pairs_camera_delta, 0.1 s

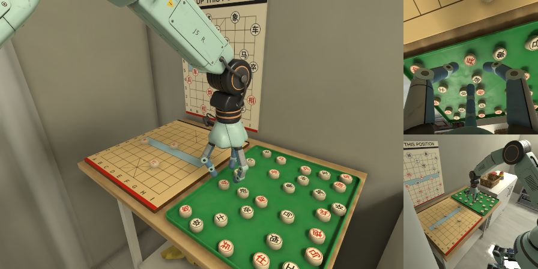R 68 97 606, 4 90 44, 100 -6 4, 53, tips 0 -34 146, 30 18 147, -30 17 147. Base. Camera 413, -4 -90 -43

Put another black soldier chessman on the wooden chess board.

position x=+19 y=+25 z=-45 rotation rx=-1.0 ry=-6.3 rz=-2.9 grip=+1 index index_x=+0 index_y=+0 index_z=+0 middle middle_x=-1 middle_y=+0 middle_z=+0
